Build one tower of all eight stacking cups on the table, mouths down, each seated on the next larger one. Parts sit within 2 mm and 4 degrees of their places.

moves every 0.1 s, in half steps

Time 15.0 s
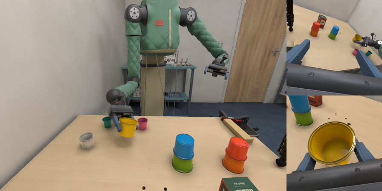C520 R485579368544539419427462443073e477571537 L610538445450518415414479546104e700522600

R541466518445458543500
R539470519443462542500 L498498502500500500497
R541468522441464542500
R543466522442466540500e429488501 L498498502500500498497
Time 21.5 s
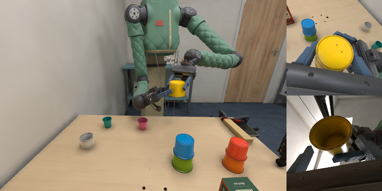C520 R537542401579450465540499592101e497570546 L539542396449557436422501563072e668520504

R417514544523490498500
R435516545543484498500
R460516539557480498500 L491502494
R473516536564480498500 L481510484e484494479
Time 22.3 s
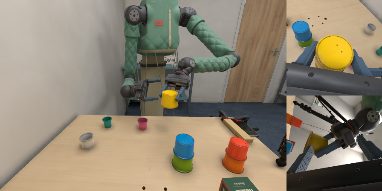C520 R521549416586480452519426564101e465570567 L527553384448557436422501563072e658520496

R480514533573496489500 L446600449
R482514533573498489500 L456610453500496500500e427508466
R482514533574502487500 L461612458
R480514531572506487500 L466608461500498498500
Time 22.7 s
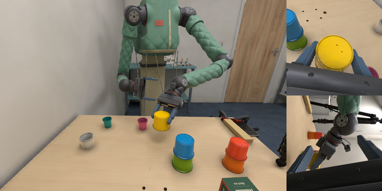C520 R518552422585500447511402518101e446566574 L518576374450557435421501562072e643523490

R478514532572510485500e444482516 L473600473500498498500
R478514532572514485500e464486518 L483578481
R480514533570516482500e487492518 L493552495
R480514533572520483500e507498520 L498530500
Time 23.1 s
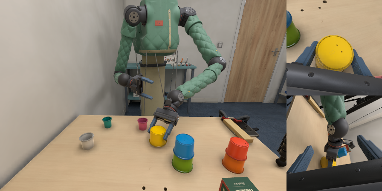C520 R513556429581519444499406466101e437562581 L514591370450557435421501561072e632528489

R480514531570524482500e529504522 L500514502
R478512531571528481500e547508523 L500504502
R478514531569530480500e563512522
R476514530569534480500
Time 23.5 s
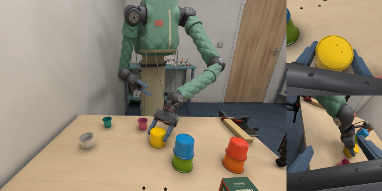C520 R509559435573538443477435428101e446563588 L514592370450557435421501561072e631528490

R478512531564536481500
R476512530565540479500 L500498502
R476512530562544481500
R478512531560544483500
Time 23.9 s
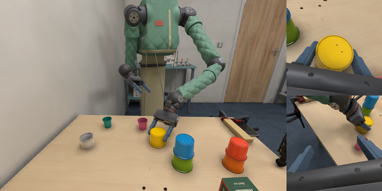C520 R504562441562555444447477419101e463564594 L515592370450557435421501561072e631528490

R481510527550538485500
R486506520535530488500e547506490
R490504510521518494500e510504490
Re494504487
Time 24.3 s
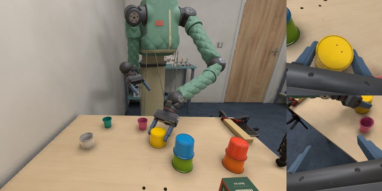C520 R501563444557563447431500427101e473565595 L515592370450557435421501561072e631529490

hold
R498500502500500500500
hold
L500498502500500500528
hold
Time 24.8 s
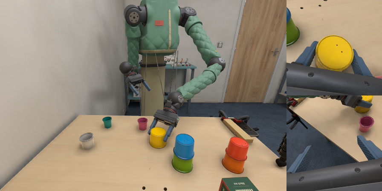C520 R501563444556563447431500427101e472565595 L515592370450557435421501561075e631528490

hold
hold
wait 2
L502490509
L514474523
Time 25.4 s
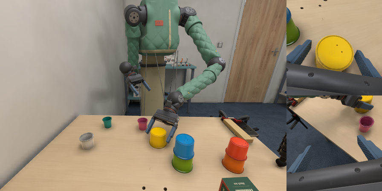C520 R501564444556563447431500427101e472565595 L515592371450557435421501561100e631528490

L530454538500498500500
L545434551500494500500e565506534
L562426538498482502497
L577432504493464505500
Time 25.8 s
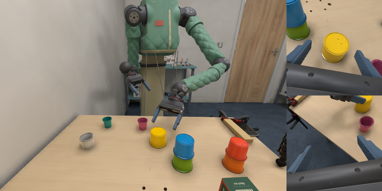C520 R501563445556563447431500427101e472565595 L524580379454557432417501556100e644531498

L582446462489454506500
L579464433487454506497
L559490411489472504500e458516498
L531520400491500504497e469478458
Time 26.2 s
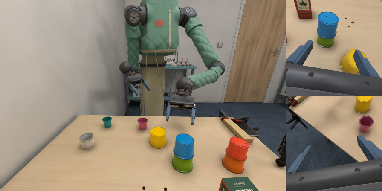C520 R501563444556563447431500427101e472565595 L540572367472550418405500532094e640538505

L511534406491518502500e481454436
L500530433493520503497
L497516463496514501500
L499504486
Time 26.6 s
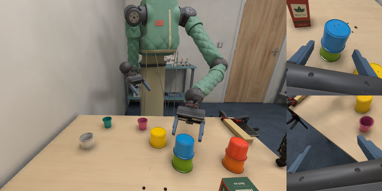C520 R501564444556563447431500427101e472565595 L542579352462546420410500543088e638530495

hold
hold
hold
L488518486500500500497
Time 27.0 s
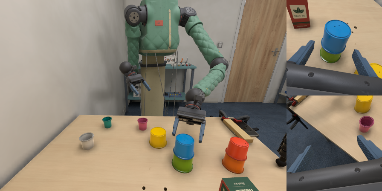C520 R501563445556563447431500427101e472565595 L542579352461546420410500544088e638530494

L481538468
L472552456500502500500
L474556453
L476548463500500500497
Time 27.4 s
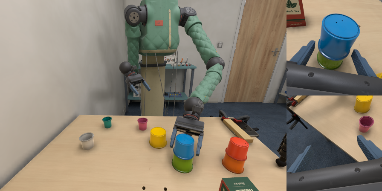C520 R501564444556563447431500427101e472565595 L537589343460545420410500544085e626528488

L486530477
L494512491500500500497
hold
hold
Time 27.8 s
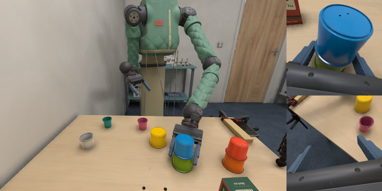C520 R501563444556563447431500427101e472565595 L535593339460545420410500544079e620527485

L499498504500500498497
hold
L498498502500500500497
hold
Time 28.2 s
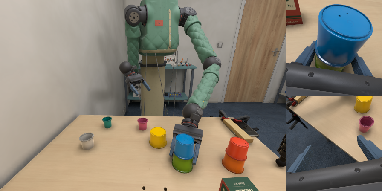C520 R501564444556563447431500427101e472565595 L535593339460546420410500544073e620527485

L497498504500500500497
hold
L499498504500500500497
hold
